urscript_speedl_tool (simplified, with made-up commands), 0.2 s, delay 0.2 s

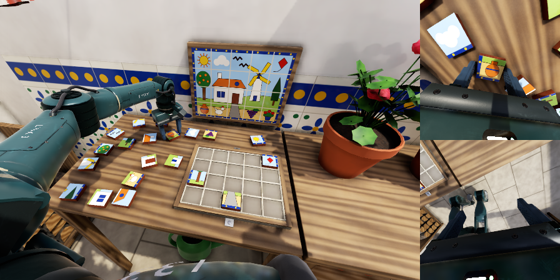R 367 215 64, 0 100 0, 93 0 -37, 110. L -161 477 585, 0 100 1, -80 1 -61, 61. Base. Head 22 41. Camera 1297, 0 66 75, 100 0 0

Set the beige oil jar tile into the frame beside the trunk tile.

right: speedl(in_tool([0.000, 0.000, 0.000, 0.00, 0.00, 0.00]), a=5)
right: rq_move(0)
left: speedl(in_tool([-0.001, 0.000, -0.003, 0.00, 0.00, 0.00]), a=5)
left: rq_move(155)
set_base([0.000, 0.000, 0.00])
set_head([0.00, 0.00])
